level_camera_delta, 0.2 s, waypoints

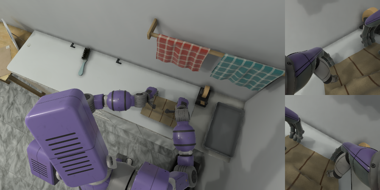R 133 1137 353, -13 99 5, 40 0 92, 36, tips 15 21 124, 21 72 125, 4 72 125, -13 73 121. L -16 1138 416, 13 99 -5, -39 0 -92, 36, tips 15 -21 124, 21 -72 126, 4 -73 125, -13 -73 122. Base. Camera 1965, -8 93 36, 100 8 0

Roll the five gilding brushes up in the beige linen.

R500511499500500500501t500500500i500500500m500500500r500500500 L500510500500500500500t500500500i500500500m500500500r500500500 B500500500
